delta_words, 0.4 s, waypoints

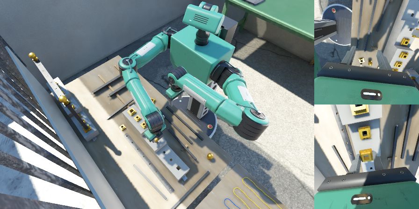R -39 961 403, -1 100 0, 75 0 66, 33. L 74 860 586, -1 100 0, -76 0 -65, 60. Base. Camera 1121, -3 84 55, 100 3 0

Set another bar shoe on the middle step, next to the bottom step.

R right 6 down 9 near 3 tipaway 0 close 10 L left 1 away 1 tipaway 0 B500500500
